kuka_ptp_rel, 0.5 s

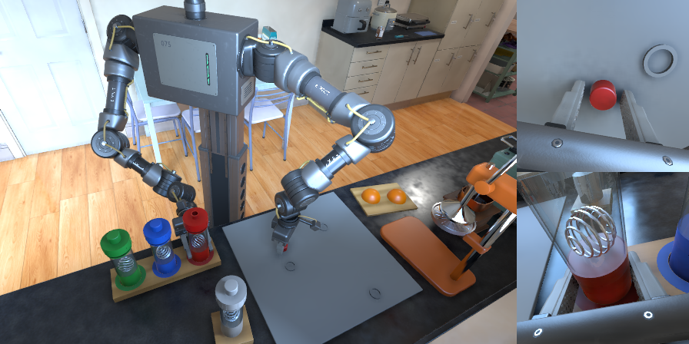R joints 41 -1 -108 75 34 -34 -129, 480 197 42, 67 66 -34, 70 -71 0, 56. L joints 79 64 -124 113 -50 -20 -146, 349 433 24, 0 0 -100, 99 -15 0, 44. Torso joints 933. Base. Camera 945 514 835, -73 -22 -65, -34 94 5

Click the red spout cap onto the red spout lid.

R: GRIP(46.1)
L: PTP_REL {A1 -0.01, A2 0.44, A3 0.05, A4 0.13, A5 0.45, A6 0.02, A7 -0.53}
L: GRIP(20.6)
